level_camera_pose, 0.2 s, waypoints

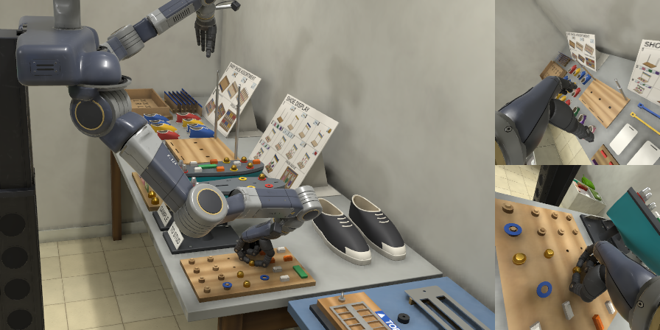R 55 757 1359, -4 100 3, -89 -5 46, 4, tips 18 32 106, 19 60 108, 7 43 69, -10 40 61, -21 40 55. L -115 324 2089, 0 100 0, -1 0 -100, 96, tips 15 12 123, 21 -106 124, 4 -106 125, -13 -107 122, -28 -104 102. Base. Camera 753, 2 33 94, 100 -6 0
R514689590496600503411495546004t500500500i500500500m500500500r500500500l500500500 L471581772500600500499500400096t500500500i500500500m500500500r500500500l500500500 B500500500

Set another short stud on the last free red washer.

R514689590496600503411495546000t501508496i501491496m500500498r500500498l500500499 L471581772500600499498499400096
